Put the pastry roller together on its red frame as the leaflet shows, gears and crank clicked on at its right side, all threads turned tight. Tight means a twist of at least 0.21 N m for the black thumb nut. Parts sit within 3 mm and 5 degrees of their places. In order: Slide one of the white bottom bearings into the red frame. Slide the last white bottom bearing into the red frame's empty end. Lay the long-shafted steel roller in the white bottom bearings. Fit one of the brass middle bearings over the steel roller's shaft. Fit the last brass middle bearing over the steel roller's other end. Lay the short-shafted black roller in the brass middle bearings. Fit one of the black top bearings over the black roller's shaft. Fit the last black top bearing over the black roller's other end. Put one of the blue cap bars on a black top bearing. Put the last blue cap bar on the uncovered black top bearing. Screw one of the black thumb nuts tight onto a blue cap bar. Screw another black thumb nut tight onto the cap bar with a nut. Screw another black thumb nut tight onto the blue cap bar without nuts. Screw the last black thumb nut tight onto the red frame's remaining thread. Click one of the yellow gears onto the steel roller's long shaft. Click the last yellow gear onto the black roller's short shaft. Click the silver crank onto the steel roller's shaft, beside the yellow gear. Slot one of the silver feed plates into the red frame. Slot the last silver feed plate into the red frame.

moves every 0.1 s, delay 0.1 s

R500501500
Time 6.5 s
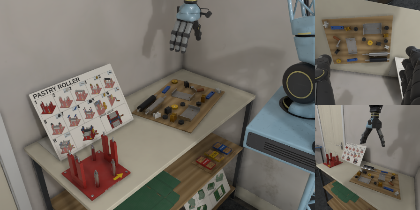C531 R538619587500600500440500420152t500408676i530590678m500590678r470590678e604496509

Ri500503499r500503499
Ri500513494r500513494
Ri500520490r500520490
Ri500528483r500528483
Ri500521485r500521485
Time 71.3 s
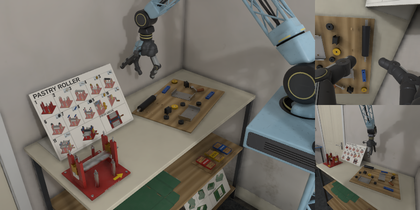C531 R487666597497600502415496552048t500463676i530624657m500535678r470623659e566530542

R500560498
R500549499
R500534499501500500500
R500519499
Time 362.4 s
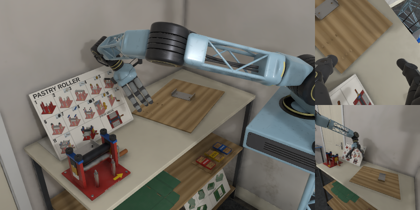C531 R485672559554583513524499403132t500422676i530625657m500577678r470624657e510578460

R544507552501480500500e499505496
R544508551501479499500e501495503
R544508551502479500500e501492508
R544508551502480500500e500497508
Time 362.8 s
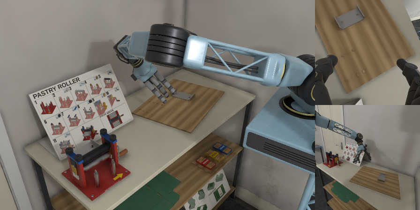C531 R503674581548583527551499414132t500422676i530625657m500577678r470624657e509579459

R544508552501480500500e500495516
R544509552501480500500e503484526
R543515550501480500500e505478535
R541524547502481500500e507478544
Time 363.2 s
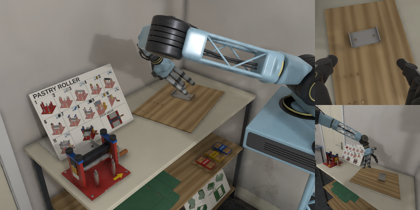C531 R521678602538583540573500432132t500422676i530625657m500577678r470624657e510575467

R535533541502484500500e507484547
R528538533501487500500e506492546
R520534523501491500500
R512526514501494501500
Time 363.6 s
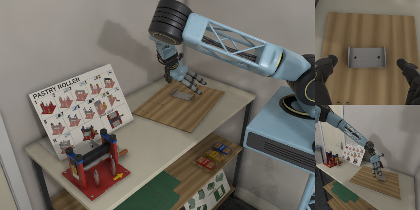C531 R535691618529583548586500449132t500422676i530625657m500577678r470624657e512569487

R506516507
hold
R500503500
hold
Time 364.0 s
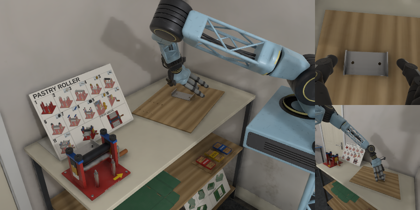C531 R537696621527583550588501452132t500422676i530625657m500577678r470624657e513570494

hold
R500507501
R499514501499499500500
R499518501
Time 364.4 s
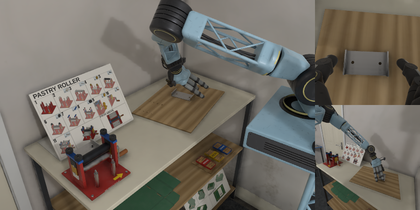C531 R537698621527583550588501452132t500422676i530625657m500577678r470624657e513570495

R500517500
R501515500
R500513500t500502500m500499500
R500509500t500505500m500496500
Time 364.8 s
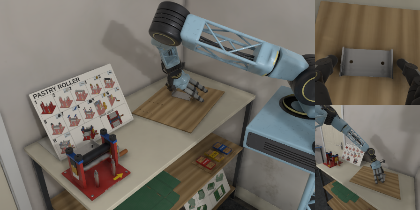C531 R537704621526583549588500452132t500422676i530625657m500577678r470624657e512574497

R500505499
Rm500496500
R500502500t500502500m500496500
Rt500502500m500496500
